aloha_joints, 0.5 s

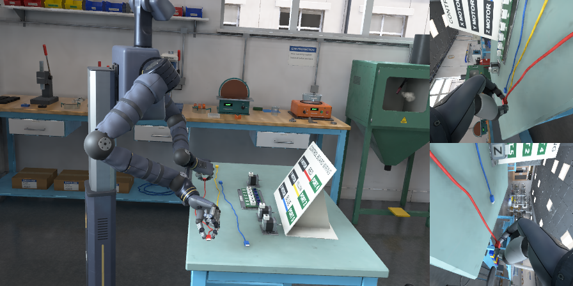R joints -52 23 4 116 -52 -63 49, 173 -501 57, -22 -73 -65, 92 -37 10, 5, tips 15 32 125, 16 59 125, 6 45 62, -10 42 56, -22 41 51. L joints 39 6 -109 94 -11 -115 67, 357 45 53, 24 69 -68, -96 28 -6, 4, tips 15 -34 124, 16 -60 126, 6 -45 63, -10 -42 57, -22 -41 51. Torso joints 889. Base. Camera -301 -1654 679, 37 90 -24, 93 -37 6
[0.679, 0.112, -1.906, 1.643, -0.191, -2.004, 1.173, 0.04, 0.015, -0.034, 0.124, 0.016, -0.060, 0.126, 0.006, -0.045, 0.063, -0.010, -0.042, 0.057, -0.022, -0.041, 0.051, -0.903, 0.401, 0.075, 2.029, -0.900, -1.104, 0.849, 0.05, 0.015, 0.032, 0.125, 0.016, 0.059, 0.125, 0.006, 0.045, 0.062, -0.010, 0.042, 0.056, -0.022, 0.041, 0.051, 0.889, 0.000, 0.000, 0.000]

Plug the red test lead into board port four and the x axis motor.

[0.531, 0.268, -1.507, 1.862, -0.455, -1.973, 1.060, 0.00, 0.016, -0.052, 0.118, 0.018, -0.043, 0.120, 0.007, -0.045, 0.062, -0.010, -0.043, 0.056, -0.021, -0.041, 0.051, -0.774, 0.259, 0.022, 2.213, -1.034, -1.251, 0.883, 0.00, 0.016, 0.041, 0.121, 0.017, 0.050, 0.122, 0.006, 0.045, 0.064, -0.010, 0.043, 0.056, -0.021, 0.040, 0.052, 0.889, 0.000, 0.000, 0.000]
